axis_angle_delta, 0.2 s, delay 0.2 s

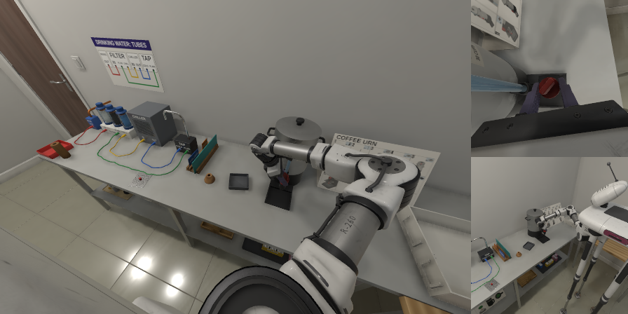R 749 -22 163, 9 -57 -81, -99 -16 0, 36. Base. Camera 248 29 715, 69 26 -68, 35 -94 0

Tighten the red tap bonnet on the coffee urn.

position: 0.1 0.3 0.0; rotation: 0.02 -0.05 -1.00 19.9; gripper: 4.7
base: 0.0 0.0 0.0
